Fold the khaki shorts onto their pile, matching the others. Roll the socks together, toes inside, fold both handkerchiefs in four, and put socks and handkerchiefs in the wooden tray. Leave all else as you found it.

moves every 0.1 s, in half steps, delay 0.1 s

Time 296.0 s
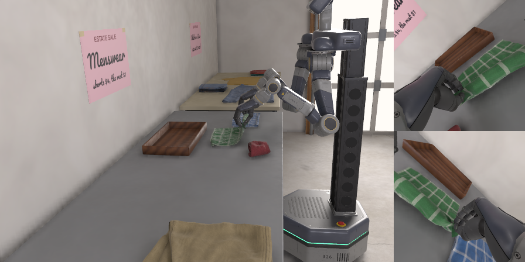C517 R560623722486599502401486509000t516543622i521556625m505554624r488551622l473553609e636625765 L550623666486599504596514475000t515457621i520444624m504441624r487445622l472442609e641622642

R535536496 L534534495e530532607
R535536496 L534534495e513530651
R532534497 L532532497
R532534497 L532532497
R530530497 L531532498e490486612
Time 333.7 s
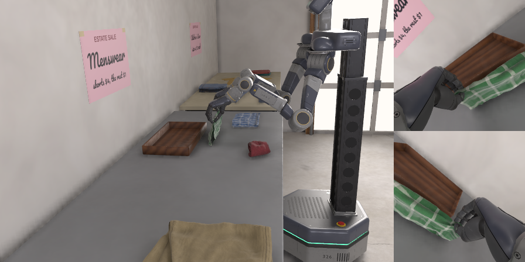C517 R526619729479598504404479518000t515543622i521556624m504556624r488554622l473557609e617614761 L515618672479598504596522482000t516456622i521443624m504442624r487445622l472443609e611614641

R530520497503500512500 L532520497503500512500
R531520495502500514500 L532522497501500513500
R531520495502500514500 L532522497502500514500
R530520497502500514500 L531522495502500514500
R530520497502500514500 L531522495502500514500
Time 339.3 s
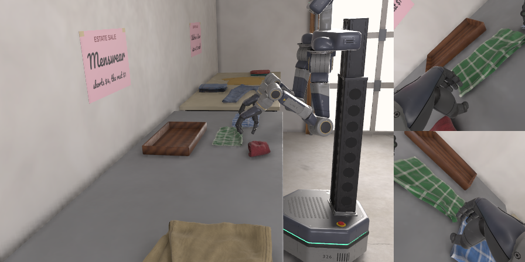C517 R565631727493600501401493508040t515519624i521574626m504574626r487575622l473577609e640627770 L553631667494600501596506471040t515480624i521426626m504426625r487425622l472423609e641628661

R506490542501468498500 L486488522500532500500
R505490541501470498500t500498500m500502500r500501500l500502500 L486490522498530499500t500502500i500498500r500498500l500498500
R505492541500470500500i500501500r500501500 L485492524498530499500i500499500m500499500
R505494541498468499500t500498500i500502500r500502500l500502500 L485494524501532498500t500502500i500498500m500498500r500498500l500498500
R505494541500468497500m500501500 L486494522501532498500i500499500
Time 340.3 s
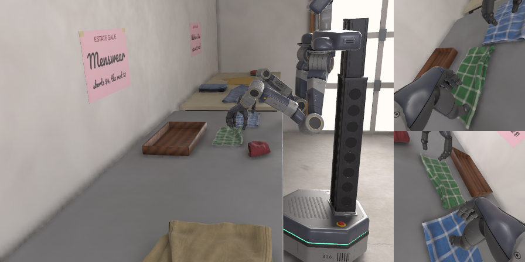C517 R567628749496600498415496447050t515515624i521579626m504579626r487580622l473582610e645628778 L544628680498600503560504420050t515485624i521421626m504421625r487420622l472418609e620618640

R504500535500470500500i500501500r500501500 L487500525500530500500i500499500m500499500e465476484
R504502535500470500500t500498500i500502500m500502500r500502500l500501500 L488502523500530500500t500502500i500499500m500498500r500499500l500499500e464478491
R502504534501468498500t500499500 L489504524499532502500i500499500e464480495
R502506534501468498500t500498500m500502500l500502500 L488504526499532502500i500498500r500498500l500498500e464480498
R503508532500470500500t500499500i500501500r500501500 L488506526500530500500t500501500m500499500e462480502
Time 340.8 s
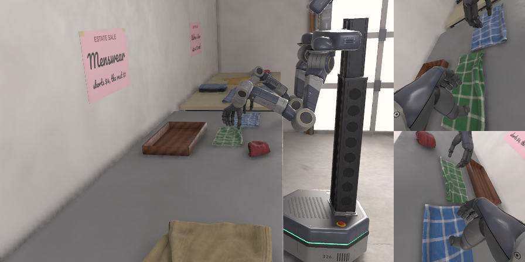C517 R567628758498600498432497426053t515513624i521581626m504581626r487582622l472583609e641627779 L541628686499600502536503407054t515487624i521420626m504419625r487419622l472417609e612612638

R503508532500470500500t500498500i500501500r500501500 L488508526500530500500t500502500i500498500m500499500r500498500l500498500e462480504
R503510532501470498500t500499500i500501500m500501500r500501500l500501500 L488510526500530500500m500499500e462478507
R503512530501470498500t500499500i500502500m500502500r500502500l500501500 L488512526500530500500i500499500m500498500r500498500
R501514528500470500500t500499500 L490512527500530500500
R501514528502470501500l500501500 L491512526499530502500t500501500i500499500l501499500
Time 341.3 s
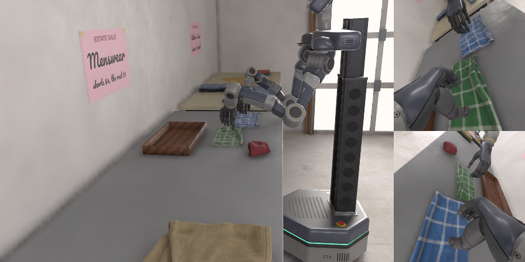C517 R567631767499600498457498410057t515511624i521583626m504583626r487583622l472586609e636626782 L537631693500600502507502400057t515489624i521417626m504417625r487417622l472414609e602606639

R504512525503472500500t500499500 L491512523499528502500
R502510521501476498500 L492512521500524500500
R501508516500484500500 L495508514500516500500
R501504508500490500500 L498504509500510500500
R503502502
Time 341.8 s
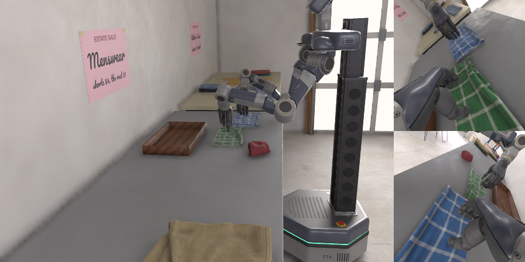C517 R567635773500600498480498402059t515510624i521584626m504584626r487584622l472587609e632624785 L534635699500600502483502401059t515490624i521416626m504416625r487416622l473413609e594602644

hold
hold
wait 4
R501500498
hold
hold
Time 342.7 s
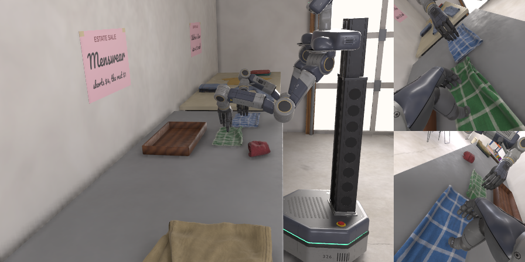C517 R567635773500600499482499402059t515510624i521584626m504584626r487584622l472587609e631624785 L534635700500600502481502402059t515490624i521416626m504416625r487416622l473413609e593602644

hold
R502498501
Re503500520
Re507500538
Re509498542
Re508496540
Re508494540
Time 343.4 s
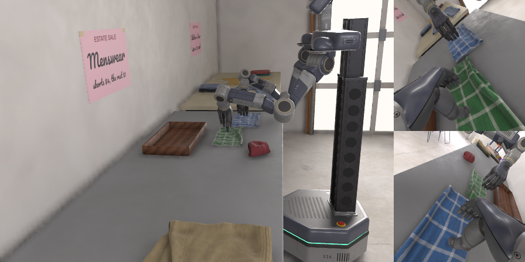C517 R567635773500600499482499402059t515510624i521584626m504584626r487584622l472587609e633623792 L534635700500600502481502402059t515490624i521416626m504416625r487416622l473413609e593602644

Re506492542
Re508490543
Re507486545
Re506484546
Re506482549
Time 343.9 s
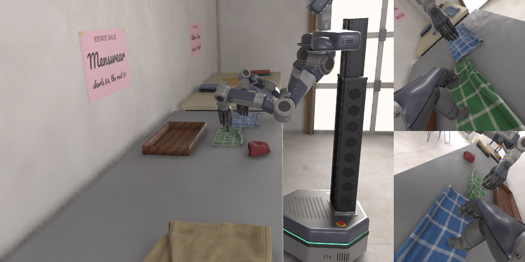C517 R567635773500600499482499402059t515510624i521584626m504584626r487584622l472587609e635621804 L534635700500600502481502402059t515490624i521416626m504416625r487416622l473413609e593602644

Re505478551
Re505474551
Re504470552
Re502466554
Re500462554
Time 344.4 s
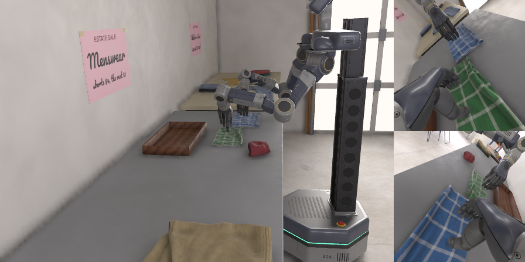C517 R567635773500600499482499402059t515510624i521584626m504584626r487584622l472587609e636614818 L534635700500600502481502402059t515490624i521416626m504416625r487416622l473413609e593602644

Re498456553
Re499462542
hold
hold
R503502500t500501500i500499500m500499500r500499500 L503500500t500499500i500501500m500501500r500501500l500501500
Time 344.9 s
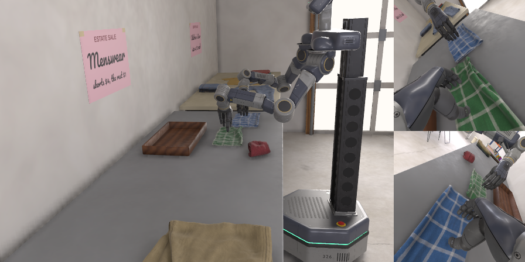C517 R567635773500600499482499402059t515510624i521584626m504584626r487584622l472587609e637605829 L534635700500600502481502402059t515490624i521416626m504416625r487416622l473413609e593602644

R502510501t500504500i500498500l500498500 L503508500t500496500i500502500l500502500
R502518501t500508500i500496500m500497500r500497500l500496500 L501518498t501491500i500504500m500502500r500503500l500504500
R503524500t500501500i500499500m500499500 L500524500t500498500i500501500m500501500
R503526500t500505499i500496499m500497499 L502526501t500495500i500503500m500503500l500501500
R502524501499500502500t500498500i500499500m500499500 L503526500t500503500i500501500m500502500
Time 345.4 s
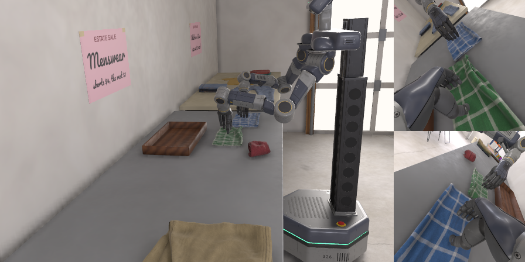C517 R568639773500600498482499402051t515515625i521581626m504582626r487582622l472583609e638607828 L534639700500600502481502402051t515484624i521419626m504418625r487418622l473417609e594603645

R502520501m500499500 L503522500t500502500
R502516501i500501500 L503516500i500499500
R501512498 L503512500
R501506498e498496503 L502506501
R503508500 L500504500
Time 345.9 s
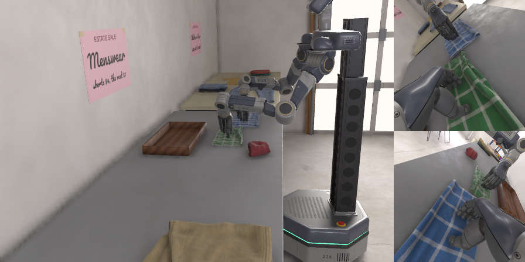C517 R567644773499600498482498402052t515513624i521580625m504580625r487581622l472583609e639609826 L534644700500600502481502402052t515486624i521420626m504420625r487419622l473417609e595605646

L500504500
Rt501501500r500496500l500497500 Lt500499500i500501500r500504500l500503500
Rt501506500i500497500m500498500r500493500l500494500 L502504501t500494500i500503500m500502500r500507500l500506500
R500506497t501511499i500495500m500497499 L502504504t500489499i500506499m500503499
R501506496t501514498i500493499m500496499 Lt501486498i500507499m500504499l500504500
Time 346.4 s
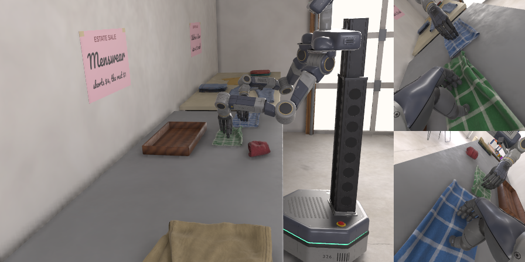C517 R568644773499600499482499402051t514514624i521579625m504580625r487578622l472579609e639608827 L534644700500600501481501402050t515485624i521421626m504420625r487422622l473420609e595604646

R501506496t501513498i500494499m500496499r500498500l500498500 L502504504t501488498i500507499m500505499r500503500l500503500
R501506496t501510499i500495500m500495500r500497500l500496500 L504502505t501492499i500505500m500505500r500504500l500504500
R501504496i500496500m500496500r500496500l500496500 Li499505500m500504500r500504500l500504500
R501504496t500504500i500496500m500496500r500496500l500496500 L502502504m500503500r500504500l500504500
R501504496t500501500m500497500r500496500l500496500 Lt500501501i500502500r500503500l500503500
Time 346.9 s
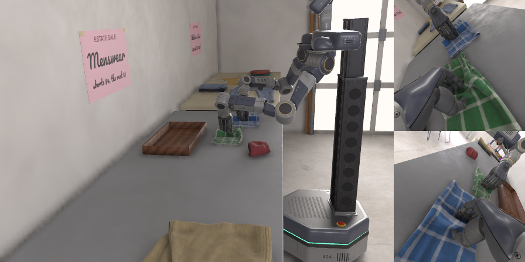C517 R567645772499600498482498402028t516529622i521571625m504574624r487572622l472574609e639609827 L534645701500600502481502402027t516470622i521429625m504427624r487429622l473427609e595605646

Rt500499501r500496500l500496500 L502502504t499503501i500499500r500501500l500501500
R501504496t500498501m500498501 Lt499505502i500498501m500500501r500498500l500499500
Rt500497501i500500501r500499500l500499500 L502502504t499507502r500497500l500497500
R501504496t500495502i500503501m500501501r500503500l500502500 Lt499505501i500500501m500502501r500499500l500499500
Rt500500501i500500501m500501500r500499500l500499500 L502504504t500498500i500502500m500501500r500505500l500504500
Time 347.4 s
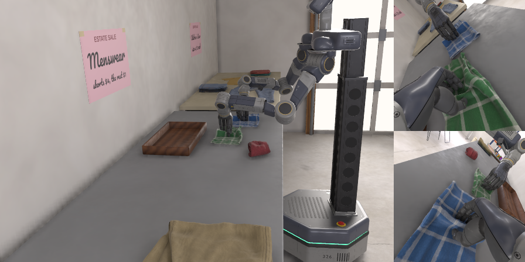C517 R567645772499600498482498402025t515529623i521568625m504570625r487567622l472569609e638609826 L534644702500600502481502402029t516473624i521430625m504428625r487429622l472428609e595605646

R501506496t500506499i500497499m500499499r500498500l500498500 Lt500492498i500504499m500502499l500505500
R501506496t501509498i500494499m500497499r500497500 L503504502t501487497i500506498m500503499l500504500
R501506496i500496499r500498500l500498500 L502504504t501490498i500505499
Rt500502500 Lt500496499r500501500l500501500
Rt500498501i500500501r500498500l500498500 Lt500501501i500500501r500502500l500502500
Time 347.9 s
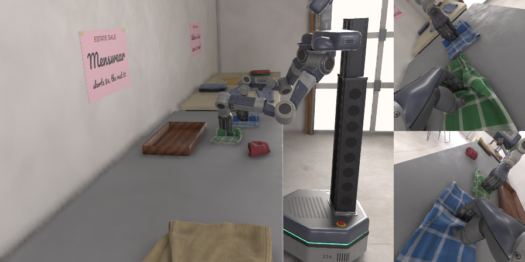C517 R567645771499600498482498402016t516536622i521565624m504568624r487565622l472567609e638609826 L534645703500600502481502402014t516463622i521435624m504432624r487434622l472432609e595605647

Rt499496501i500501501m500500501 Lt499503502
Lt499504502m500500501r500502500l500502500
Rt499496501r500499500l500499500 Lr500502500l500502500
Rr500499500 Lm500501501r500502500l500502500
Rt500497501i500502500 Lm500501500
R501504498t500495501r500501500l500501500 L503502500500500500500t500505501i500499501r500499500l500499500
R502504497i500502501 L502502501t500506501m500501500r500497500l500497500
R501504496t500500501i500499500r500499500l500499500 L502502501t500506501r500496500l500496500
